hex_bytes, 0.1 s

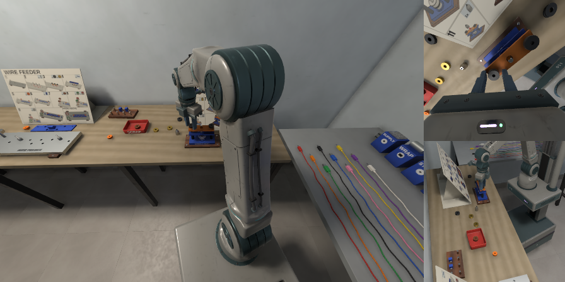R -98 438 513, 0 100 0, 80 0 -60, 35. Camera 556, 0 73 68, 100 0 0

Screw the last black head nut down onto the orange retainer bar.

800800800803802554AF7
